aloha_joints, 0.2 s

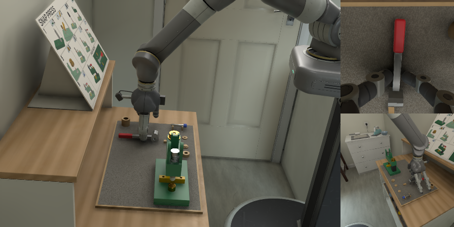R joints -35 61 -22 85 18 46 72, 640 202 796, 0 -1 -100, 11 -99 1, 15, tips 0 -20 176, 30 125 157, 0 18 178, -30 123 159. Torso joints 812. Camera 389 1464 1546, 11 -88 -46, -98 -17 7
[-0.606, 1.066, -0.385, 1.488, 0.308, 0.805, 1.250, 0.10, 0.000, -0.020, 0.176, 0.030, 0.125, 0.157, 0.000, 0.018, 0.178, -0.030, 0.123, 0.159, 0.812]

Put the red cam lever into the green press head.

[-0.606, 1.071, -0.386, 1.486, 0.312, 0.803, 1.256, 0.04, 0.000, -0.015, 0.176, 0.030, 0.125, 0.157, 0.000, 0.015, 0.178, -0.030, 0.125, 0.157, 0.812]
